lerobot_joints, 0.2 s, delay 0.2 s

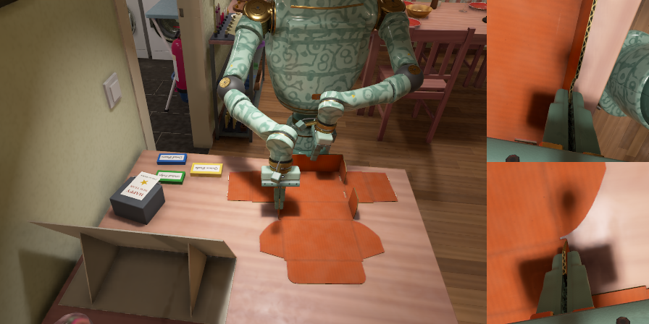R joints 62 25 -60 64 74 -90 65, 619 -230 46, 25 -3 -97, -10 -100 0, 2. L joints 73 2 -89 79 100 -94 9, 424 -78 71, -5 -14 -99, -99 10 4, 3. Torso joints 351. Base. Camera 1371 -395 826, -78 6 -63, 8 100 -1
{"right_j1.pos": 61.8, "right_j2.pos": 25.3, "right_j3.pos": -60.4, "right_j4.pos": 63.9, "right_j5.pos": 74.3, "right_j6.pos": -90.1, "right_j7.pos": 64.7, "right_grip.pos": 2, "left_j1.pos": 73.1, "left_j2.pos": 2.3, "left_j3.pos": -88.9, "left_j4.pos": 79.2, "left_j5.pos": 100.2, "left_j6.pos": -93.9, "left_j7.pos": 9.2, "left_grip.pos": 2, "t1.pos": 351.2, "forward.pos": 0.0, "left.pos": 0.0, "turn_left.pos": 0.0}

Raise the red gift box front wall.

{"right_j1.pos": 60.1, "right_j2.pos": 29.0, "right_j3.pos": -61.1, "right_j4.pos": 72.4, "right_j5.pos": 72.8, "right_j6.pos": -90.7, "right_j7.pos": 69.8, "right_grip.pos": 0, "left_j1.pos": 72.6, "left_j2.pos": 2.2, "left_j3.pos": -89.1, "left_j4.pos": 78.4, "left_j5.pos": 100.8, "left_j6.pos": -94.1, "left_j7.pos": 8.3, "left_grip.pos": 0, "t1.pos": 351.1, "forward.pos": 0.1, "left.pos": 0.0, "turn_left.pos": 0.0}
